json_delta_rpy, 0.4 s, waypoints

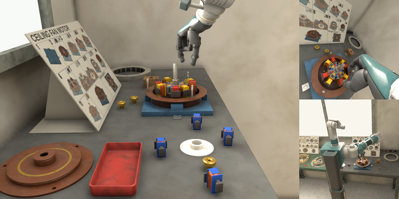R 422 -168 150, 2 -1 -100, 58 -82 2, 21, tips 15 22 124, 15 72 126, 6 44 70, -10 41 63, -22 39 57. Base. Camera 488 688 332, 6 -94 -34, -100 -5 -4

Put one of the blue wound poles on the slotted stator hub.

{"arm": {"position": {"x": 33.6, "y": 129.2, "z": -28.0}, "rotation": {"roll": 0.1, "pitch": 0.5, "yaw": 25.2}, "grip": 0.21, "thumb": {"thumb_x": 0.1, "thumb_y": -0.3, "thumb_z": 0.0}, "index": {"index_x": -0.1, "index_y": -0.2, "index_z": -0.1}, "middle": {"middle_x": 0.0, "middle_y": -0.4, "middle_z": 4.3}, "ring": {"ring_x": 0.3, "ring_y": -0.4, "ring_z": 2.3}, "little": {"little_x": -0.1, "little_y": 0.0, "little_z": 2.7}}, "base": {"forward": 0.0, "left": -0.1, "turn_left": 0.0}}
